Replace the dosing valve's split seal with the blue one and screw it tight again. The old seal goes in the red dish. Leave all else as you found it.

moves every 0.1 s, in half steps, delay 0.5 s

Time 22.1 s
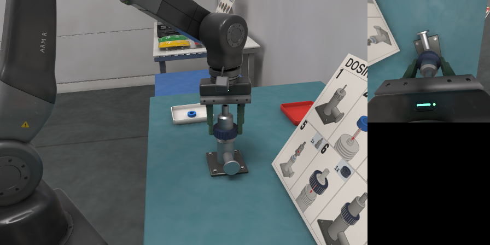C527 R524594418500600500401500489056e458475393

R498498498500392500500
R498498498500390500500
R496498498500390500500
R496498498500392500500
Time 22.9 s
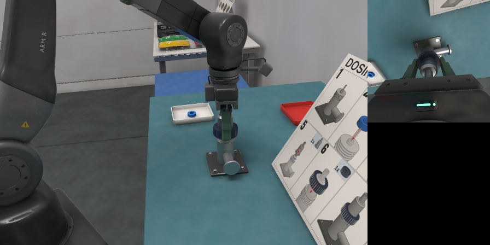C527 R524594418500600500516500401056e458475393

R498498498500392500500
R498498498500392500500
R498498498500390500500
R498498498500390500500
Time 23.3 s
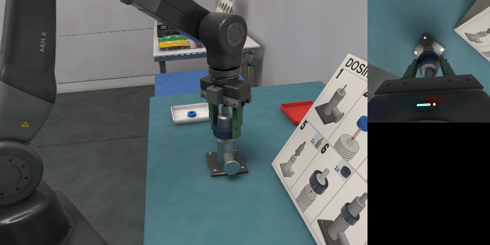C527 R524594418500600500582500443056e458475393

R498498498500392500500
R498498498500392500500
R498498498500390500500
R498498498500390500500
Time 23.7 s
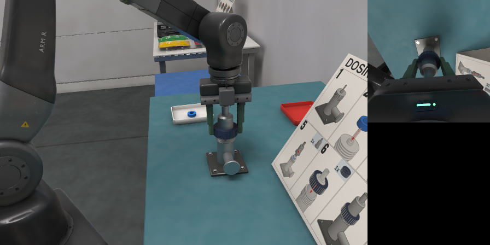C527 R524593418500600500598500520056e458475393

R498498498500396500510
R498498498500418500506
R498498498500444500510
R498498498500472500500
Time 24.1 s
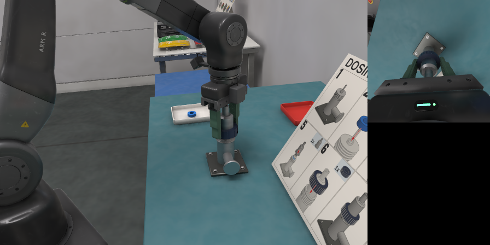C527 R524593418500600500554500584056e458475393

hold
R498500500
R498500500500500500500
hold
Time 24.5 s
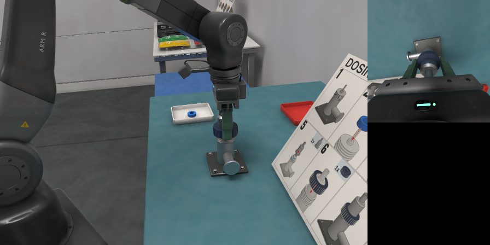C527 R524593418500600500489500599066e458475393

hold
hold
hold
R498498500500530500500
R498498500500560500500
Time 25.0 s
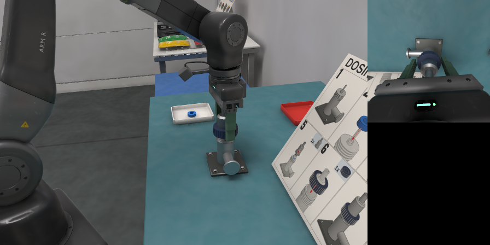C527 R524593417500600500482500598066e458475393

R498498500500586500500
R498498498500600500500
R498498498500608500500
R498500500498610500500
R498500500498608500500
R498500500500608500500
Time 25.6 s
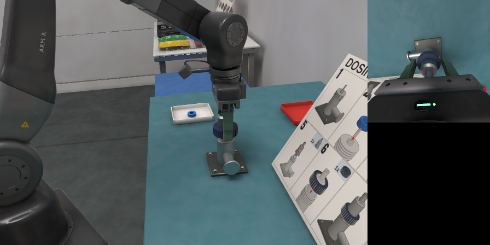C527 R524593418500600500511500599066e458475393

R498498498500610500500
R498498498500610500500
R500498500500608500500
R498498500500608500500
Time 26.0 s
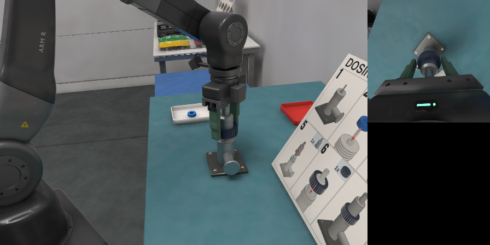C527 R524593418500600500578501562066e458475393

R498500500500608500500
R498500500500608500500
R498498498498610500500
R498498498498610500500
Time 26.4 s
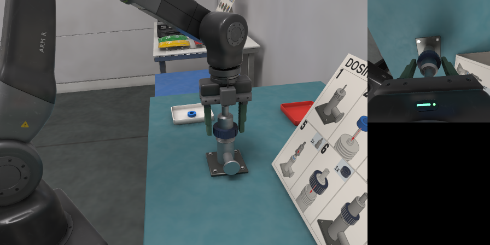C527 R524593417500600500599500486066e458475393

R498498500500608500500
R498500500500608500500
R498498500500610498500
R498498500500610498500
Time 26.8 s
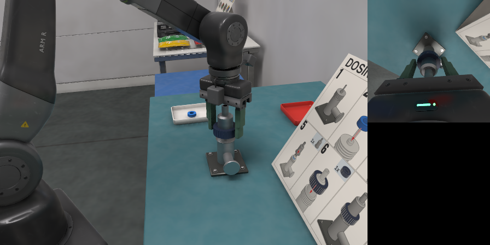C527 R524593418500600500559500419066e458475393

R498498498500608500500
R498500498500608500500
R498500500500610500500
R498498500500610500500
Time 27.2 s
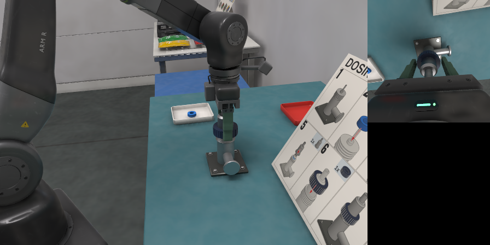C527 R524593418499600500483499402066e458475393

R500498498500608498500
R498498498500608498500
R498498500500608500500
R498500500500604500480
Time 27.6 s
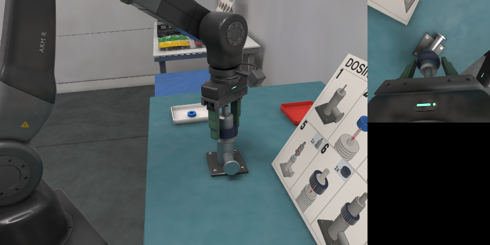C527 R524593417500600500417499444066e458475393

R498500500500582500500
R498498500500556500500
R498498500500528500500
hold
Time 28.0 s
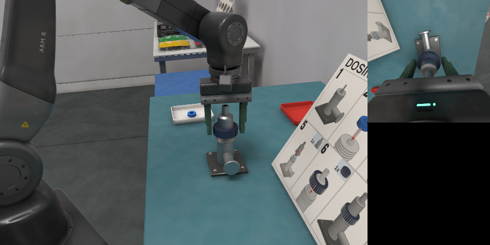C527 R524593417500600500402500521066e458475393

hold
R498500498500500498490
R498500498500500498490
R498500498500496500500
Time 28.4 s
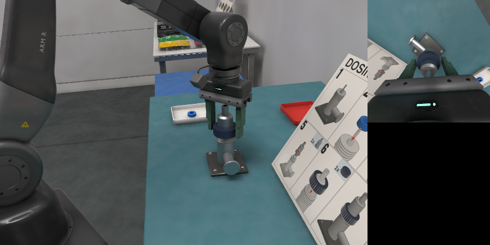C527 R524593418499600500427500568057e458475393

R498498498500472500500
R498498498500442500500
R498498498500418500500
R498498498500402500500
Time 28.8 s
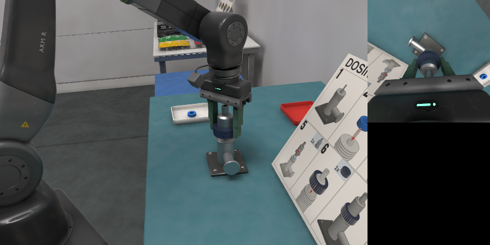C527 R524593418500600500428500569056e458475393

R498498500500396500500
R498498500500394500500
R498498500500392500500
R498498498500392500500
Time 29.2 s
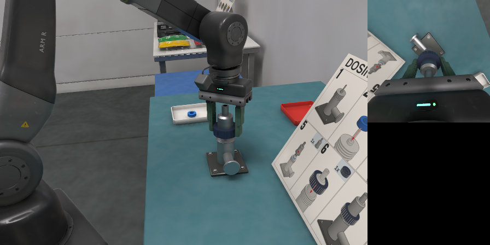C527 R524593418500600500407500538056e458475393

R498498498500394500500
R498496498500394500500
R498496498500394500500
R498496498500394500500
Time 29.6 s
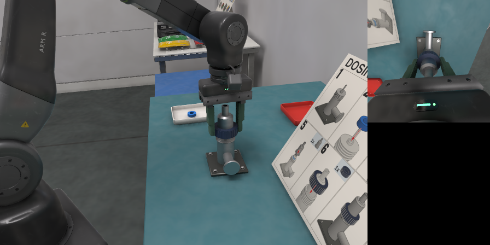C527 R524593418500600500408500462056e458475393

R498496498500394500500
R498496498500392500500
R498496498500392500500
R498496500500398500500
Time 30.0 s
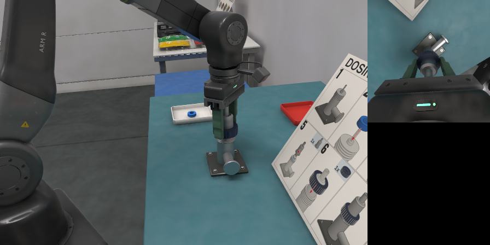C527 R524593418500600500462500408056e458475393

R498498500500420500500
R498498500500446500500
R498498498500474500500
R498498498500492500500
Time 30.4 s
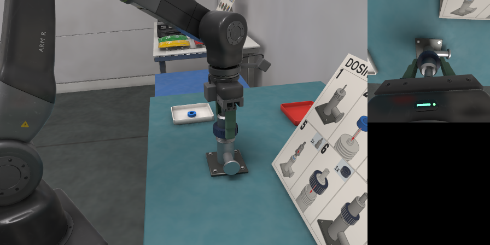C527 R524593418500600500539500408056e457475393

hold
hold
R498498498500500500510
R498498498500500500506
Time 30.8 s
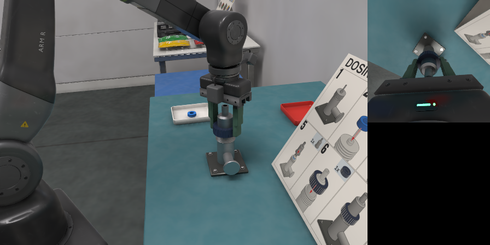C527 R524592418500600500574500432056e457475393

hold
R498500500
R498494500
R498484500
R498476500
R498476500
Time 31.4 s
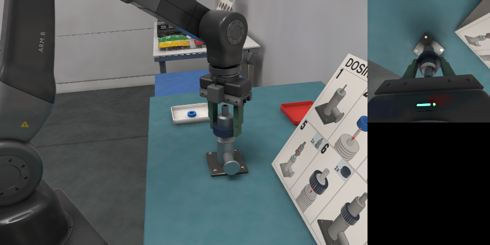C527 R524592417500600500574500433066e457475393

R498484500
hold
hold
R498498498500500500464
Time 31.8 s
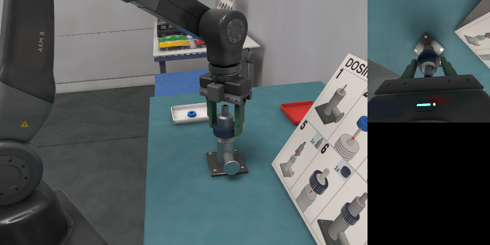C527 R524590417500600500574500433062e456474392

hold
hold
R498498500
hold
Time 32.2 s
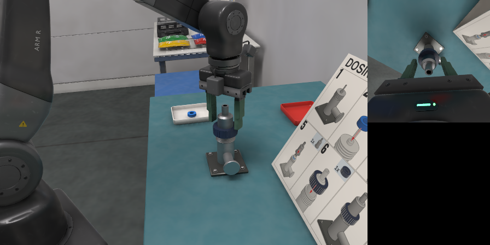C527 R524588418500600500574500433062e455473391

hold
R498498500500500500490
R498498500500500500490
hold
hold
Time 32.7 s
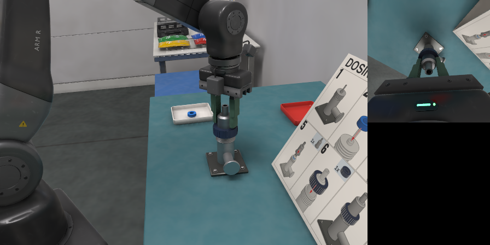C527 R524588418500600500574500433036e455473391

R498486498
R498472498
R498454498
R498442500
R498438500
R500442504
R501454516
R501474536
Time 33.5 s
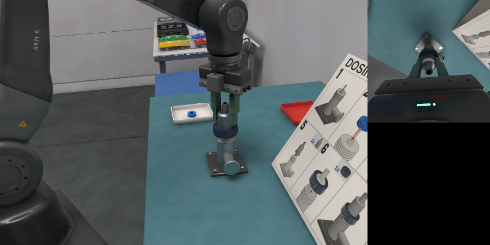C527 R524584417500600500574500433036e453472390

R502506560
R504534581
R505554595
R505562601
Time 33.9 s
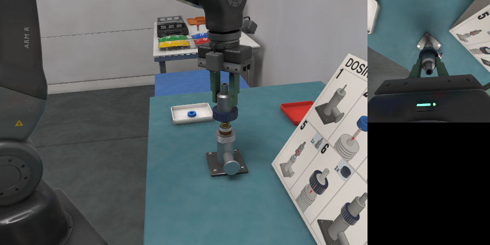C527 R524572418500600500574500433036e448470387

R503572590
R503582572
R502588548
R500586530
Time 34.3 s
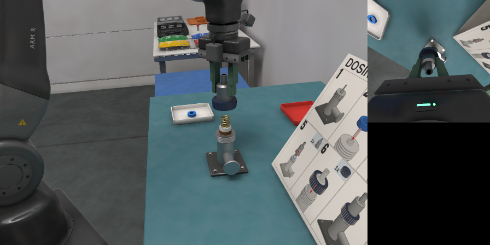C527 R525575432500600499574500433036e454474396

R499572512
R500556502
R498540498
R498530498500500500510
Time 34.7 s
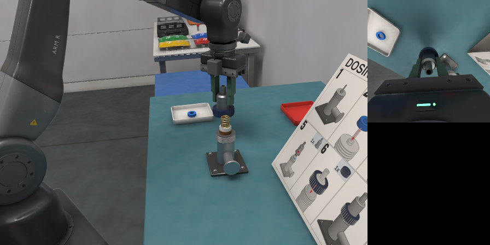C527 R527592450500600499574500433036e463483410

R498516500
R500508500500500500514
hold
hold
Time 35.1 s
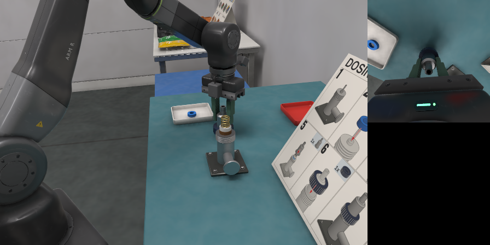C527 R527607453500600500574500433036e467488416

R498498498
hold
hold
hold
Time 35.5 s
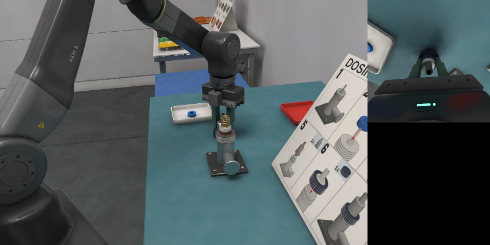C527 R527610453500600500574500433049e468490417

R498488498
R498472498
R500444498
R500420496
R497398484
R496388470
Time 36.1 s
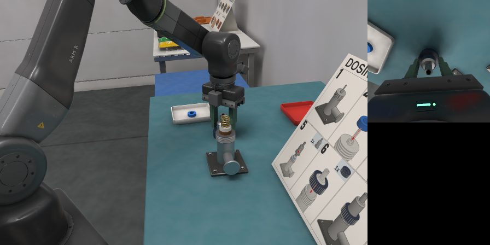C527 R527610453499600500574500433050e468489417

R496392448
R495404427500500500492
R493422407
R492442395
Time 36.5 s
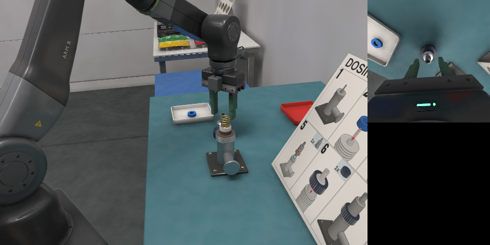C527 R527594452500600500574500433050e462483410

R491474399
R492508411
R496548440
R497576466
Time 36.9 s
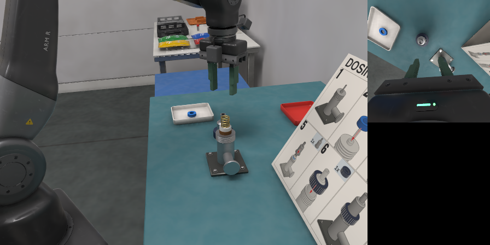C527 R526573437500600500574500433050e453474396

R497582488
R498570496
R498546498
R498526500500500498475
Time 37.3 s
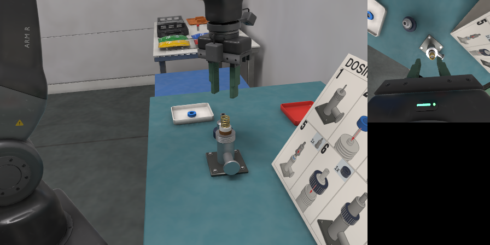C527 R524574419500600500574500433042e450471388

R498512500
R498504500500500500500
hold
R498498498500500500490
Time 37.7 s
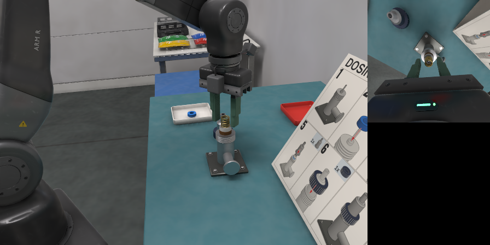C527 R524589418499600500574500433042e456474392

R498498498500500500490
R498498500500500500490
hold
hold
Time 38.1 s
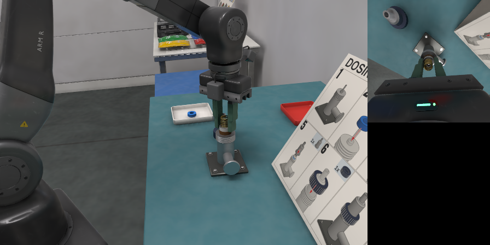C527 R524591418500600500574500433027e457474392

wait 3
R498486498
R498470498
R498450498
R496436496
R487438483
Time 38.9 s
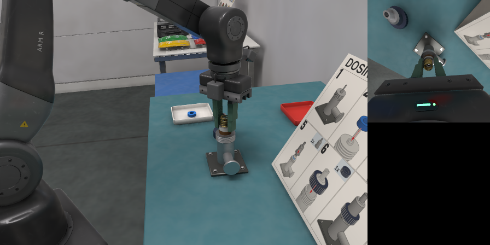C527 R524591418500600500574500433027e457474392

R476454468
R465498453
R456540441
R451572432
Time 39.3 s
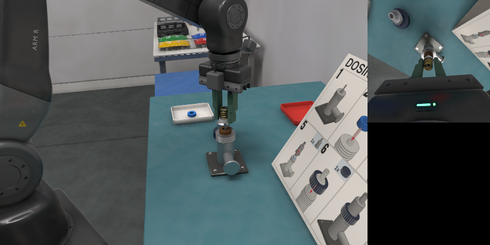C527 R524581417500600500574500433027e452472389

R449586428
R453594434
R460596447
R474592466
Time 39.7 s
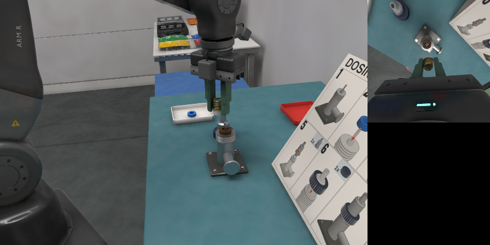C527 R517580408500600500574500433027e445469383

R487584483
R494562494
R496540498500500500510
R498520500500500500508
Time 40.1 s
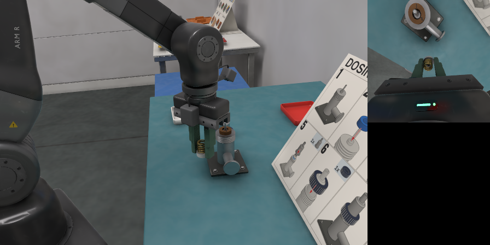C527 R508600395500600500574500433027e450470383

R500510500500500498512
hold
hold
R498498500
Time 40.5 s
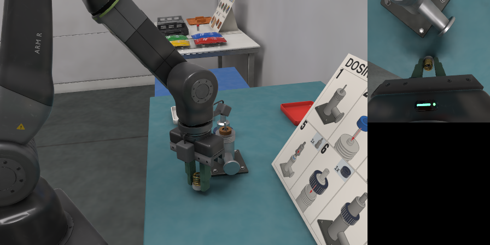C527 R506614392499600500574500433027e461475388

hold
hold
hold
hold
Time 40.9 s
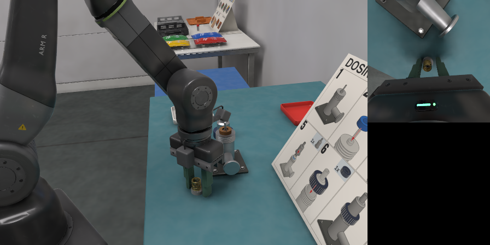C527 R506615392500600500574500433037e462475389

hold
R498488500
R498472500
R500448502
R505428508
R516410523
R527404540500500502503
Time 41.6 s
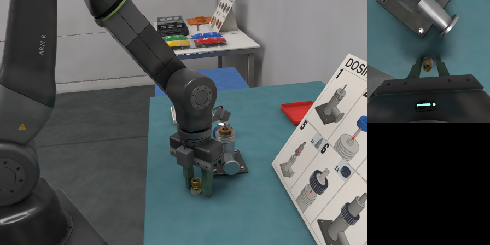C527 R506615392500600500574500433039e461475388

R542412561
R553428574
R555444576500500500500
R549460570
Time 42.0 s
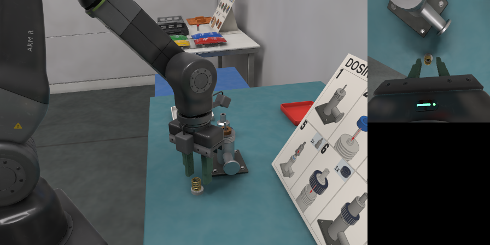C527 R507603394500600500574500433039e450470383

R536488555
R525516538
R513540519
R504552504
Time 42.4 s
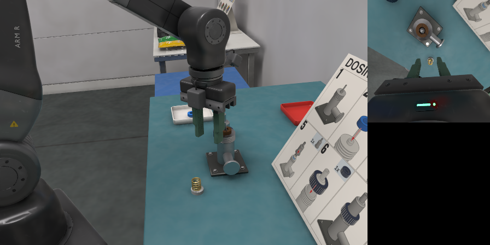C527 R517585407500600500574500433042e448470385

R498542498
R498526498500500500476
R498512500
hold
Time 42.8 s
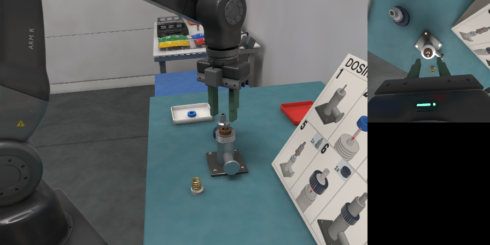C527 R524585417500600499574500433042e454473391

hold
hold
hold
R498498498502500500490
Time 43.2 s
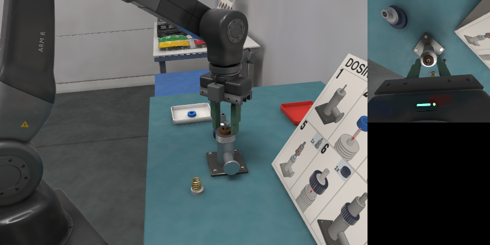C527 R524593417499600499574500433042e458475393

hold
hold
R498500500
hold
hold
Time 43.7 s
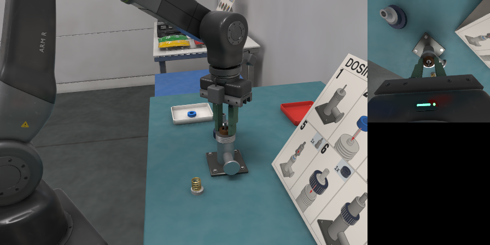C527 R524593418499600500574500433028e458475393

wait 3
R498486500
R498472500
R498458500
R500450500
R511450511500502498500
